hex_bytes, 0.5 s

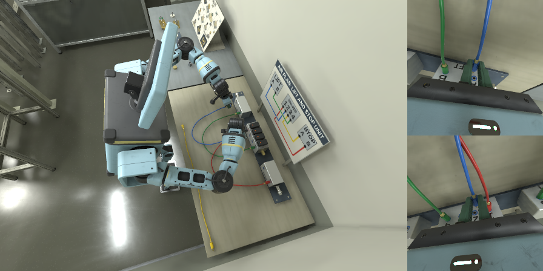R 244 1023 490, 31 94 15, -26 -6 96, 14. L 178 1026 715, 34 94 3, -26 6 96, 14. Base. Camera 1084, 1 90 43, 100 -1 0

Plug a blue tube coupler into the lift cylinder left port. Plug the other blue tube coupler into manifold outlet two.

78D7618107F77D97E0FFF77287180780A80281EFFF800800800
